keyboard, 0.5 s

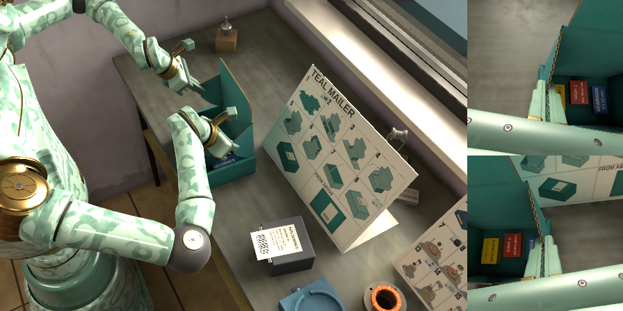R -1 945 748, 50 79 36, 59 0 -81, 2. L -96 947 961, 59 78 18, 27 2 -96, 2. Base. Camera 1116, 0 80 60, 100 0 0

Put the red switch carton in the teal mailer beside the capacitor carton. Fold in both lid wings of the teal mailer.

R> a15 f7 w12 i4 e15 l4 x2 L> f8 s20 i1 q15 l6 x2
